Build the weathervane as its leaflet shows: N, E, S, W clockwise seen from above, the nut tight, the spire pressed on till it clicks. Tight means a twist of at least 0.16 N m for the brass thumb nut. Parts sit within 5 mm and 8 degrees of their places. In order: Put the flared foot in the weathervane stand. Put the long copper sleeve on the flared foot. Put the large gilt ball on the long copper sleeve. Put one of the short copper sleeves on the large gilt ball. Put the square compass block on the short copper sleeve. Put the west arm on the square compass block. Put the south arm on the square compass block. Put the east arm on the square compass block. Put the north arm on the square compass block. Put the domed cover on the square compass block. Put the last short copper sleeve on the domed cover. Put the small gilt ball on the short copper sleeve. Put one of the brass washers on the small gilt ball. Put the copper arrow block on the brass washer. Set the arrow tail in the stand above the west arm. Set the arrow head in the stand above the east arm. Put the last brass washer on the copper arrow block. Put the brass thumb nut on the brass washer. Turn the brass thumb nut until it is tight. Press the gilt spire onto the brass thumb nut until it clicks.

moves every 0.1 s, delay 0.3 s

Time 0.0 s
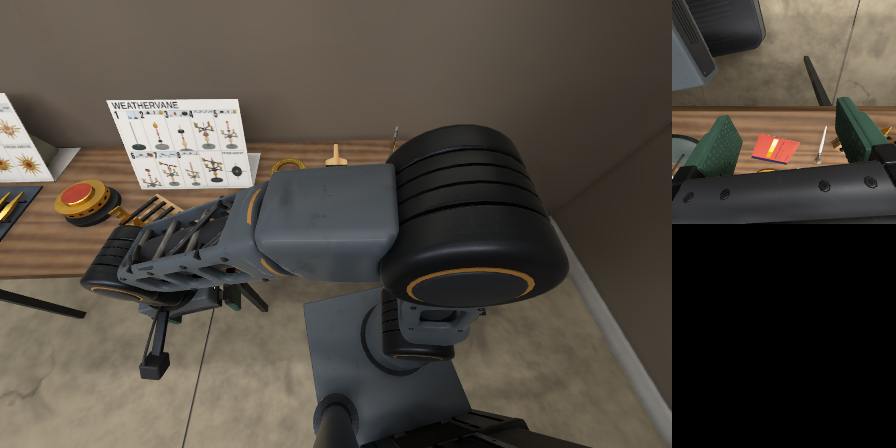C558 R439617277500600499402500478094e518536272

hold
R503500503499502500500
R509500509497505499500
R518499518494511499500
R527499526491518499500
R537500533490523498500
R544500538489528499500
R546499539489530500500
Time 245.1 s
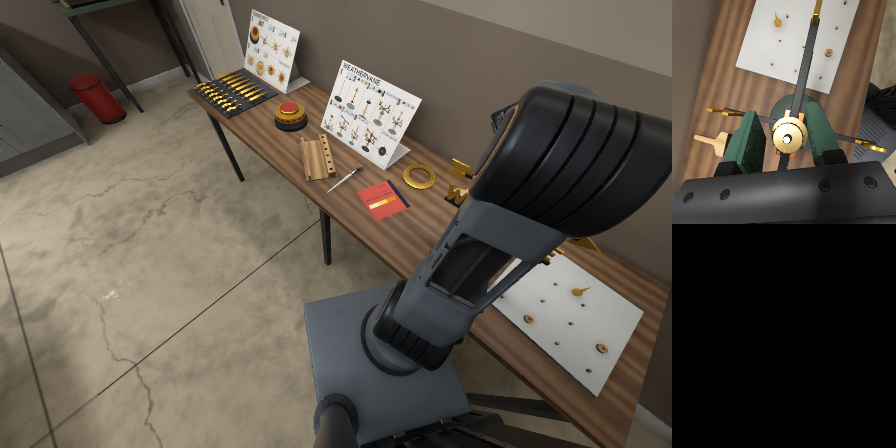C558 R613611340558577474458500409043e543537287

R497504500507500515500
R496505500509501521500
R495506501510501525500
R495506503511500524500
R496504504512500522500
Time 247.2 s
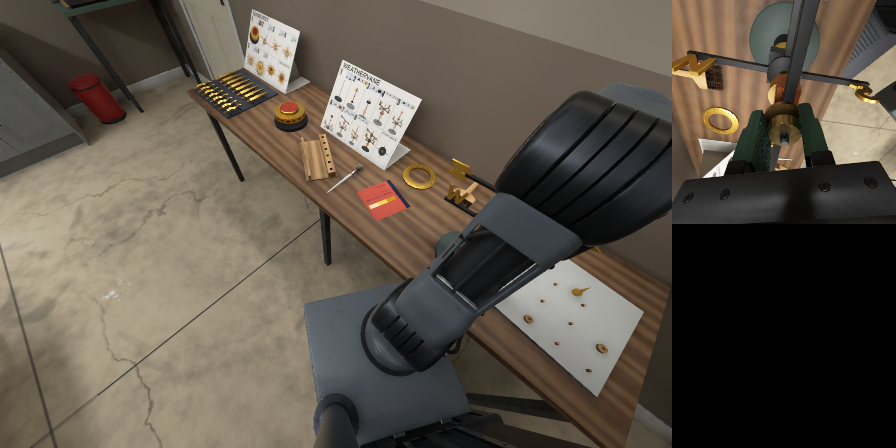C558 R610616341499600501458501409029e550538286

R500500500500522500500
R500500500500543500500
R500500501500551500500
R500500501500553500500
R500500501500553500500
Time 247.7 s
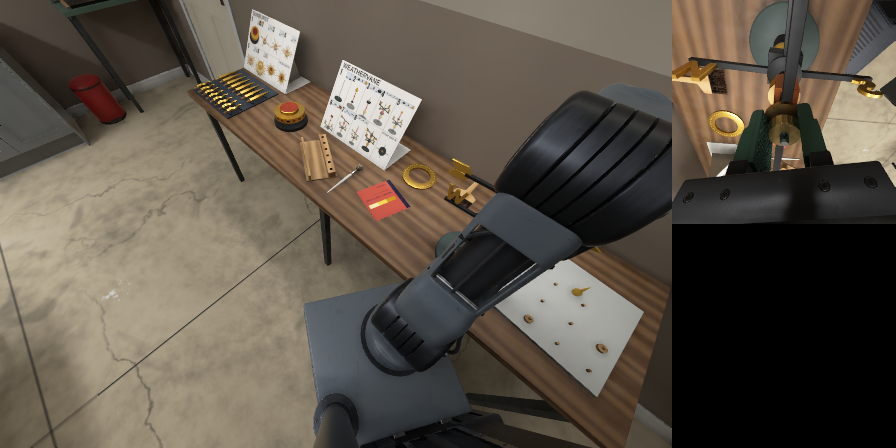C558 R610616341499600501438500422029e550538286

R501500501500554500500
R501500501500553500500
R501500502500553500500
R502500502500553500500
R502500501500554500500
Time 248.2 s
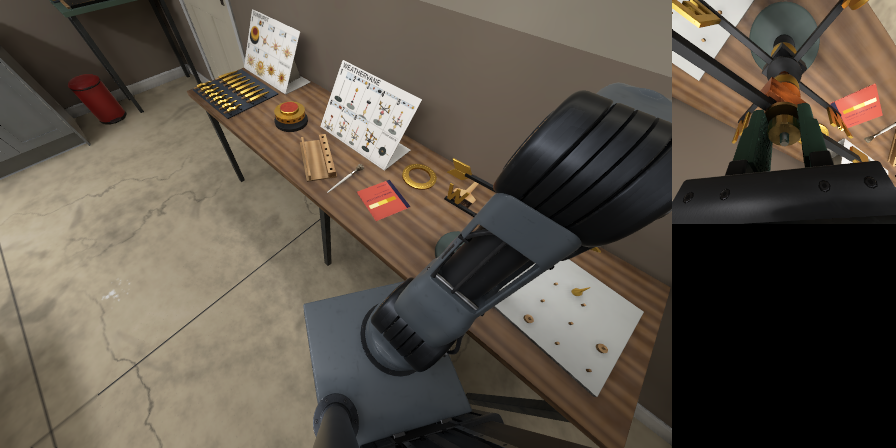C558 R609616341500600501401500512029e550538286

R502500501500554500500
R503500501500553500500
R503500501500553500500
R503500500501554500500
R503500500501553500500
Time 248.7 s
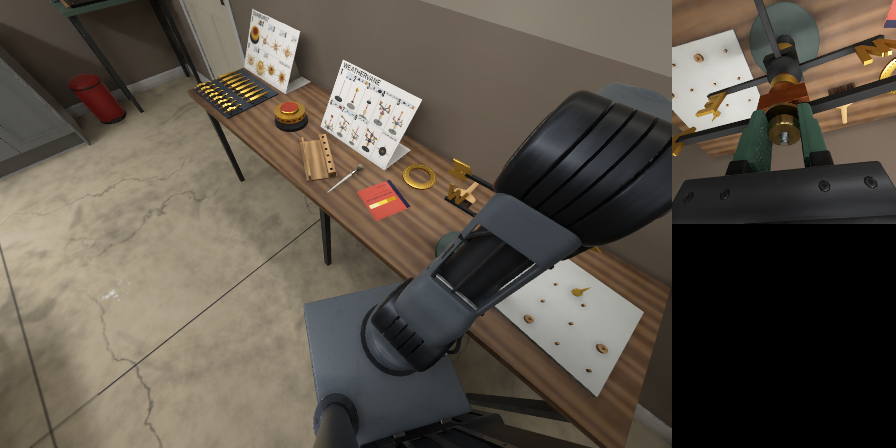C558 R609616341499600500459499591029e550538286

R503500500500553500500
R503500499500553500500
R503499499500553500500
R503499499500554500500
R502499498500554500500
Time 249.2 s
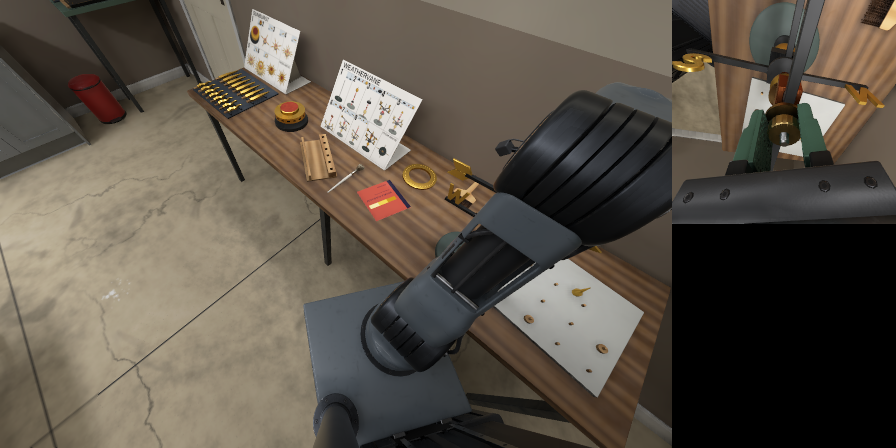C558 R609616341499600501556500583029e550538286

R502499498500553500500
R502499498500553500500
R501499498500553500500
R501499498500549500510
R501499498500531500508
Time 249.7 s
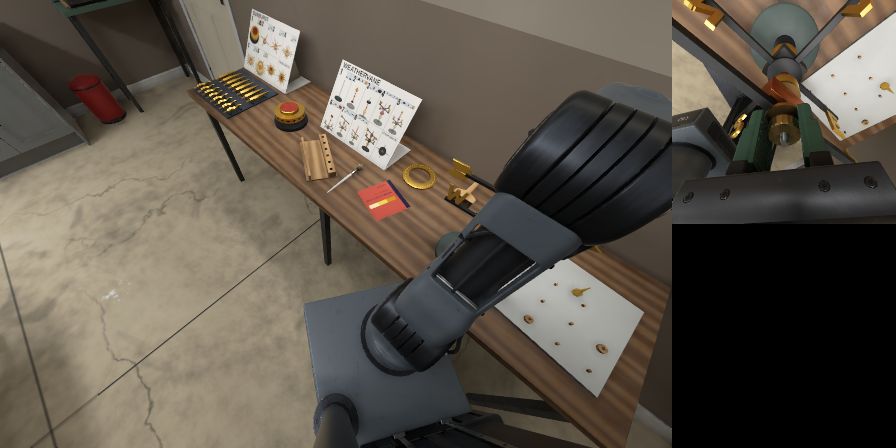C558 R609616341499600501600501494029e550538286

hold
hold
R500500499500496500500
R500500500500477500500
R500500500500456500500
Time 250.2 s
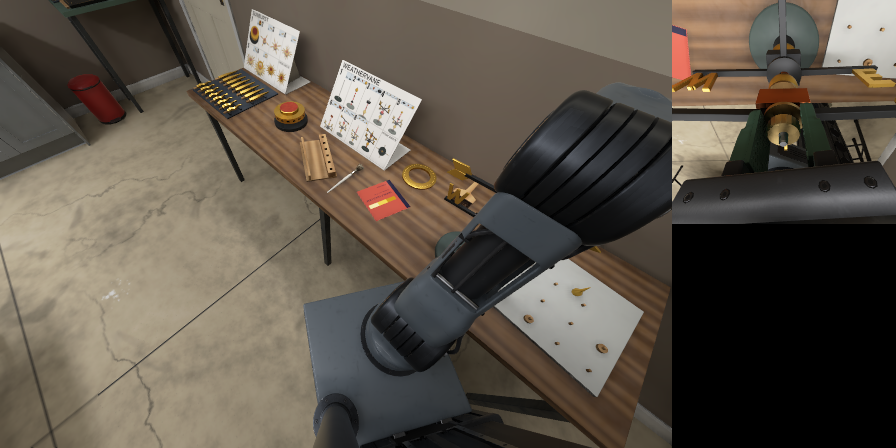C558 R610616341499600501580501440039e550538286

R500500500500447500500
R500500500500445500500
R500500500500445500500
R500500500500445500500
R500500500500446500500
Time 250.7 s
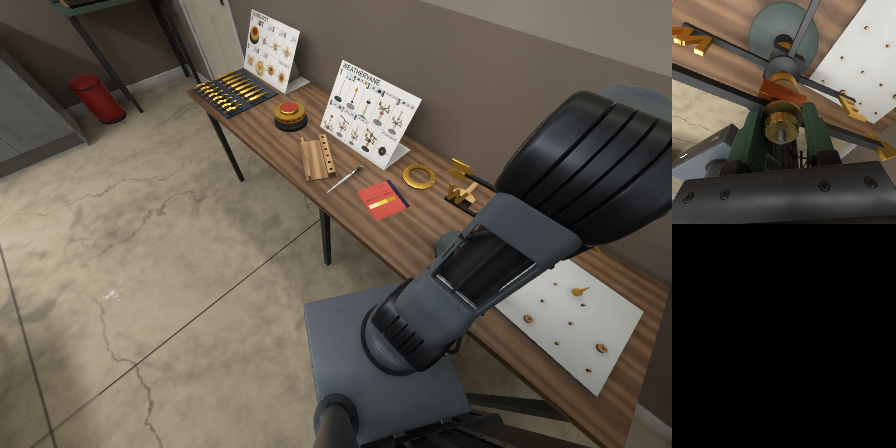C558 R610616341499600501600501493037e550538286

R500500500500446500500
R500500500500445500500
R500500500500445500500
R500500500500445500500
R500500500500446500500
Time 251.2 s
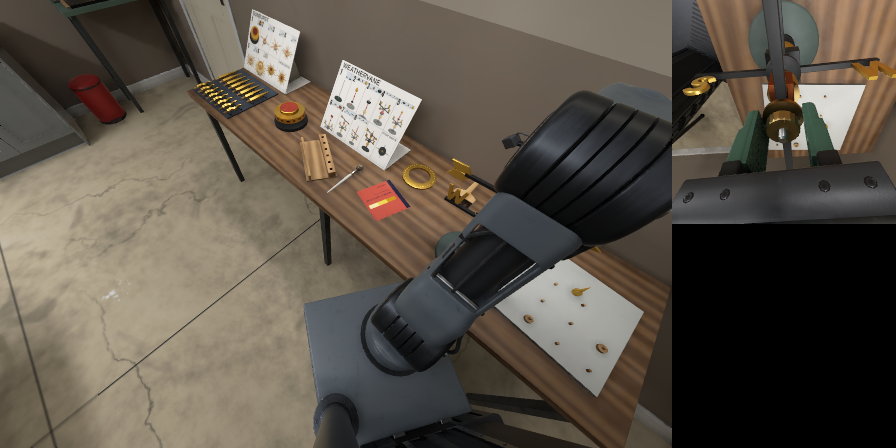C558 R610616341499600501547500588037e550538286

R500500500500445500500
R500500500500445500500
R500500500500446500500
R500500500500445500500
R500500500500445500500
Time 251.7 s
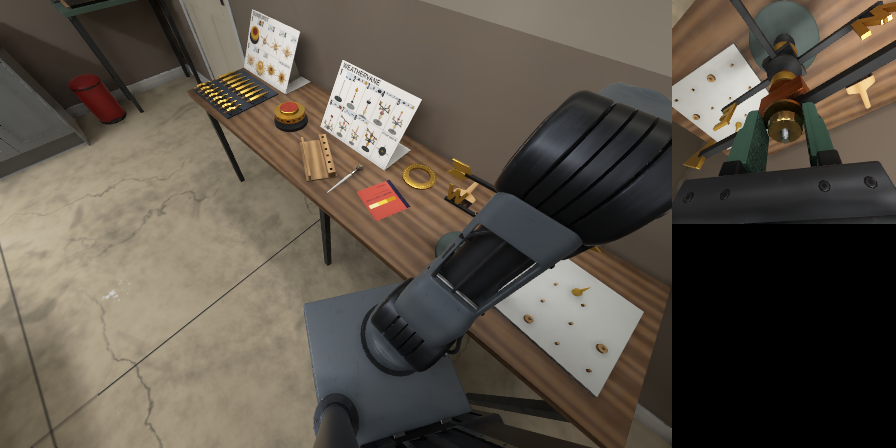C558 R610616341499600501446499584037e550538286

R500500500500446500500
R500500500500446500500
R500500500500446500500
R500500500500445500500
R500500500501445500500
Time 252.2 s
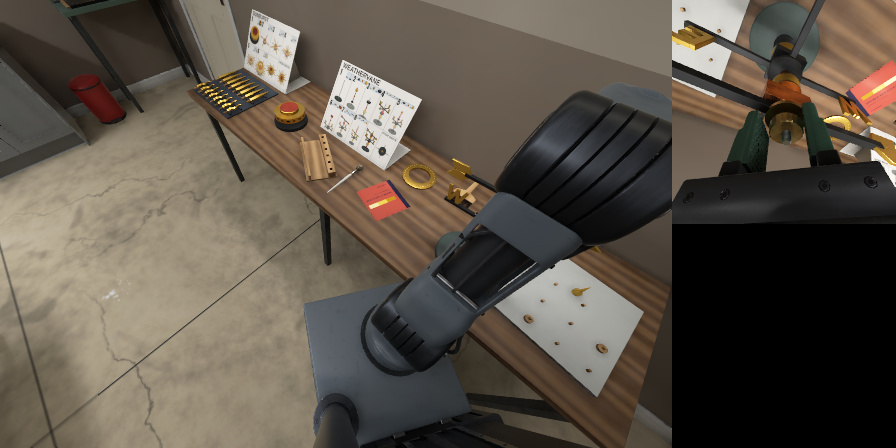C558 R610616341499600500400499495037e550538287

R500500500501445500500
R500499500500445500500
R499499500500445499500
R499500501500445499500
R500500500500446500500
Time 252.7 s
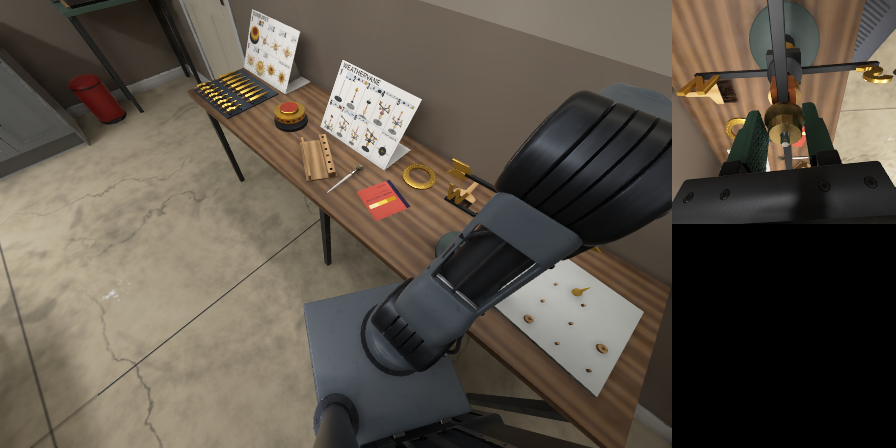C558 R610616341499600501455500411037e550538286

R501500500500450500500
R500500500500469500500
R499500500500489500500
hold
hold
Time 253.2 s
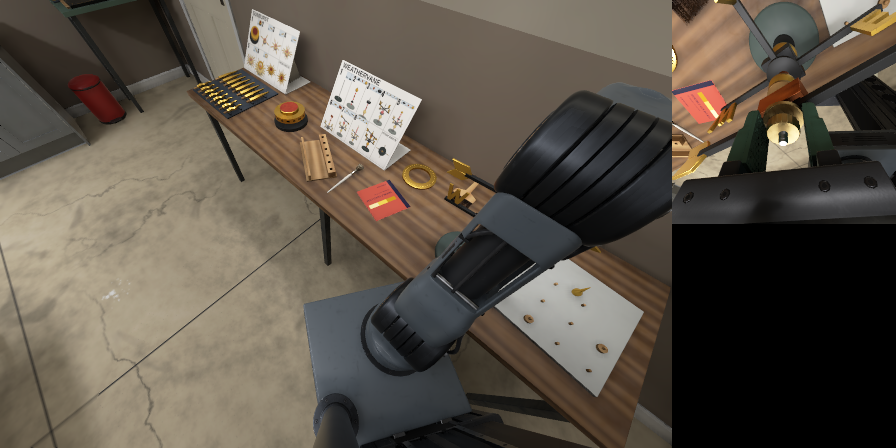C558 R610616341499600501549501413037e550538286

R501500500
R501499501500500500464
hold
R500500500
hold
hold
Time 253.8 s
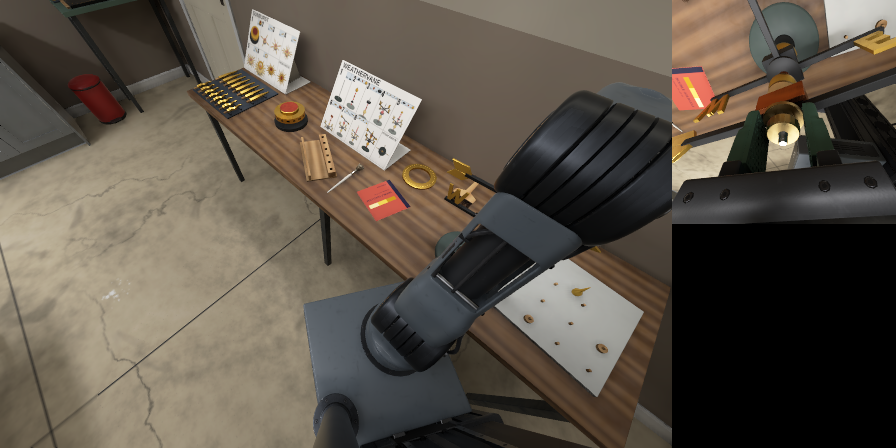C558 R610616341499600501553501415037e550538286

hold
R500500499500504500500
R500500499500524500500
R500500500500544500500
R500500500500553500500
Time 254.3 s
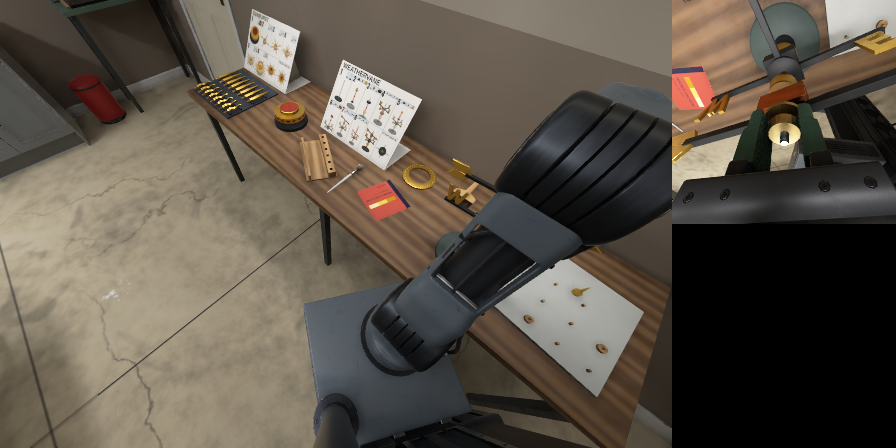C558 R610616341499600501552501414029e550538286

R500500500500555500500
R500500500500555500500
R500500501500555500500
R500500501500554500500
R501500502500554500500
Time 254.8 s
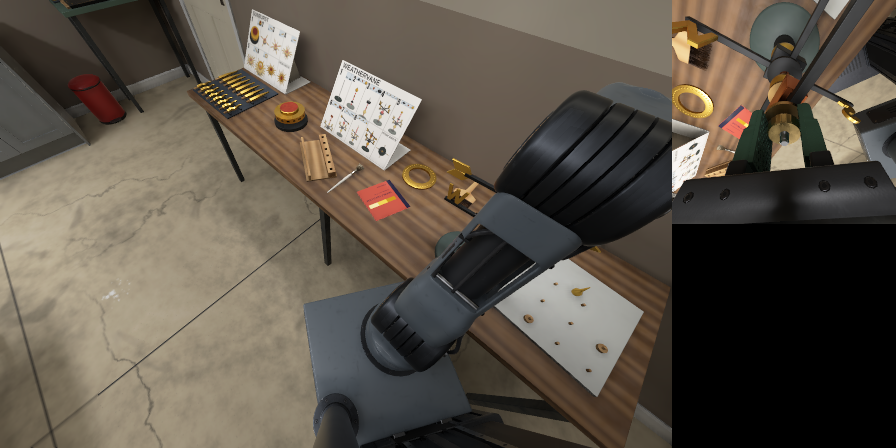C558 R610616341500600501467501406029e550538286

R501500502500555500500
R501500502500555500500
R502499502501555500500
R502499502501555500500
R502499502501555500500
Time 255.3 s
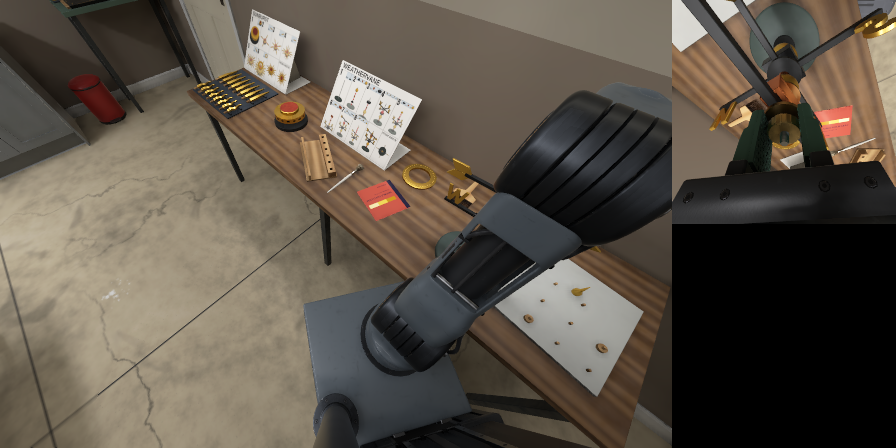C558 R609616341500600500402500482029e550538287

R503499502501555500500
R503499502501554500500
R503499502501555500500
R504499502501555500500
R504499502501555500500
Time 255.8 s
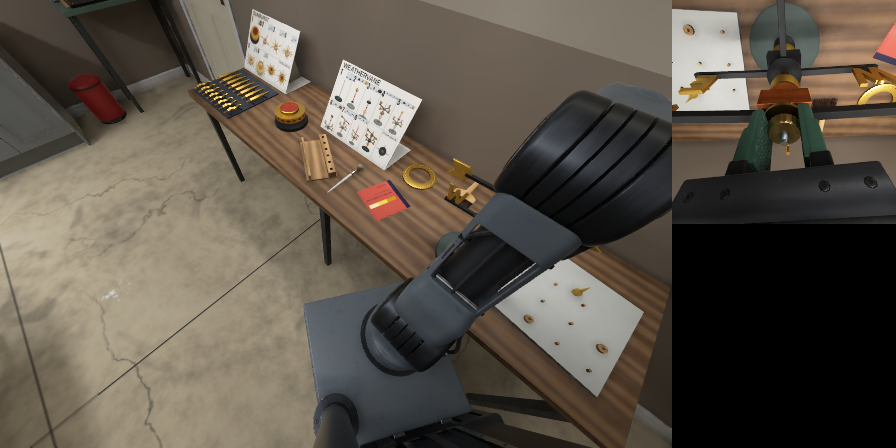C558 R609616341499600500436499576029e550538286

R504499501500555499500
R504499501500555499500
R504499500500554499500
R504499500500554499500
R504499499500555499500
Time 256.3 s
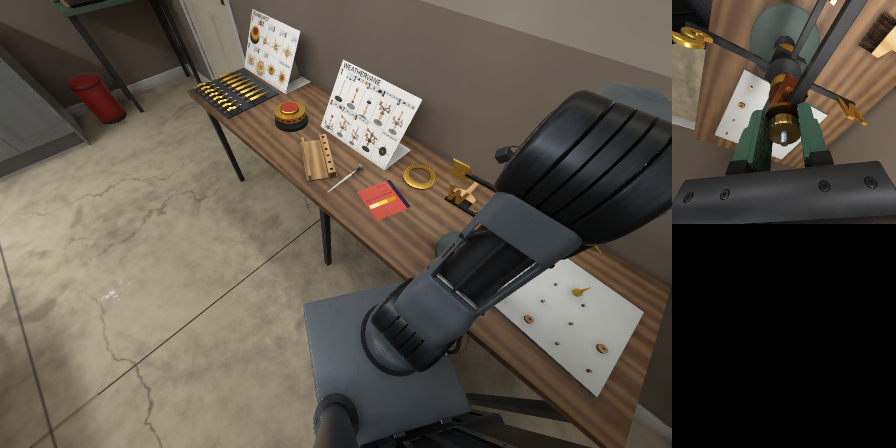C558 R609616341499600500525500597029e550538287

R503499499500555499500
R503499499500555499500
R503499499499555500500
R502499499499554500500
R502499498500551499510
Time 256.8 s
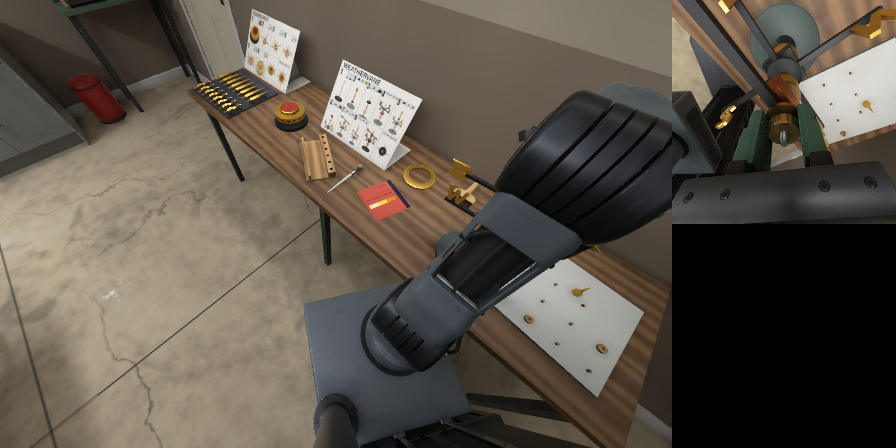C558 R609616342499600501599501515029e550538286

R502499499500532499507
R501499499499510500500
hold
R500500500500496500500
R500500500500476500500
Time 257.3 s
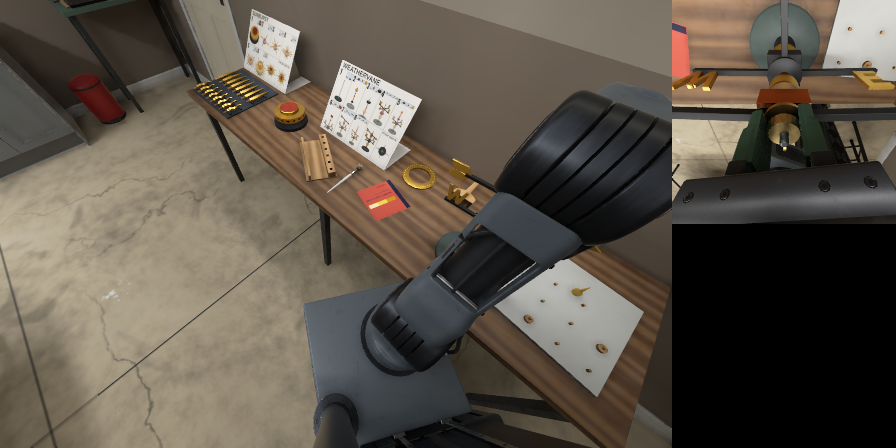C558 R610616342499600501580501439038e550538287

R500500500500456500500
R500500500500447500500
R500500500500446500500
R500499500500445500500
R500499500500446500500
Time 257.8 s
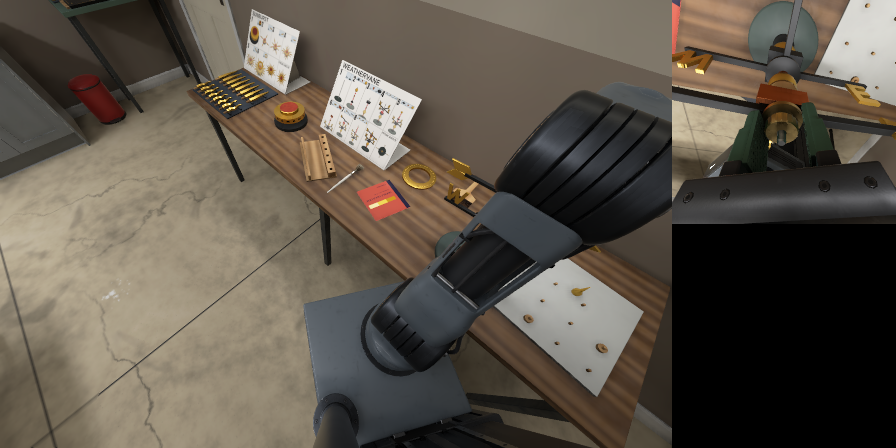C558 R610616341499600500598501481036e550538287

R500500500500446500500
R500500500500445500500
R500500500500445500500
R500500500500446500500
R500500500500446500500
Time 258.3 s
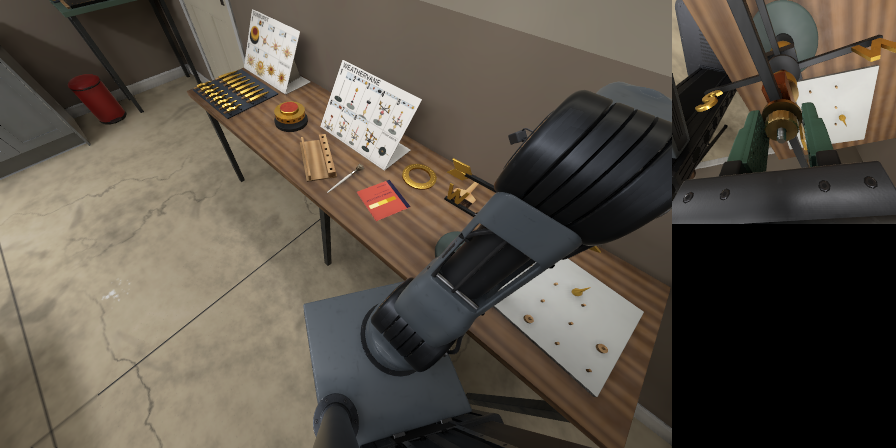C558 R610616341500600500565500576036e550538287

R500500500500445500500
R500500500500446500500
R500500500500445500500
R500500500500445500500
R500500500500446500500
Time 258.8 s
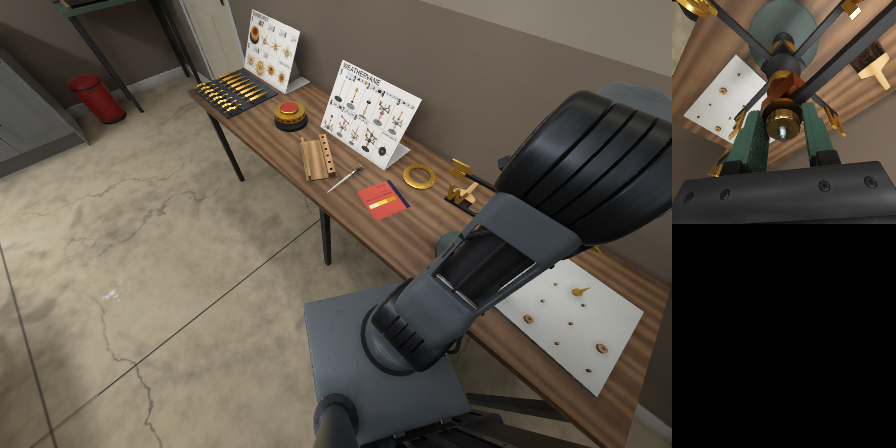C558 R610616341500600501466499594036e550538286

R500500500499446500500
R500500500499446500500
R500500500500445500500
R500500500500445500500
R500500500500445500500
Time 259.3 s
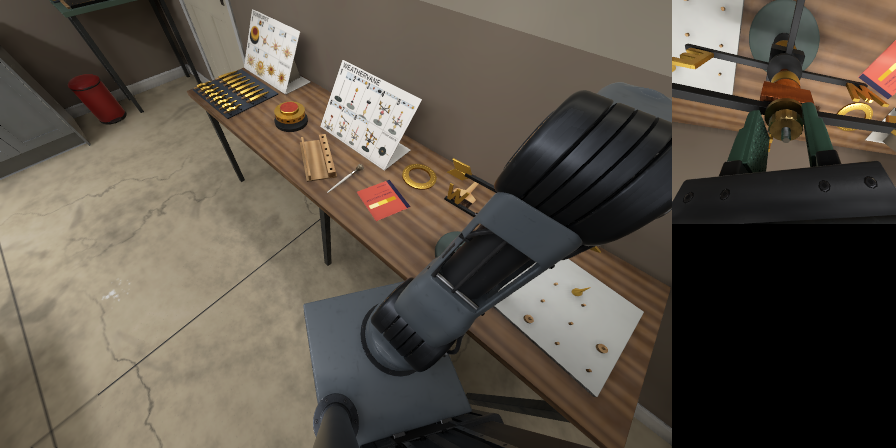C558 R610616341499600500402499517036e550538287

R500500500500446500500
R500500500500446500500
R500500500500445500500
R500500500500446500500
R500500500500446500500
